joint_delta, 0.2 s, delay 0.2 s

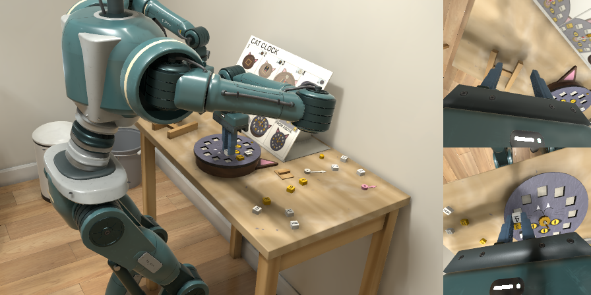R joints 81 37 -97 131 -103 86 96, 299 -101 862, 0 -1 -100, 1 100 -1, 17. L joints 103 55 -116 124 -92 73 -88, 367 214 878, -1 0 -100, 42 -91 0, 60. Torso joints 364. Base. Camera -382 -1105 1519, 48 74 -47, 85 -53 4

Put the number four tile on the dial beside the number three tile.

R496499498497494497499493 B500500500
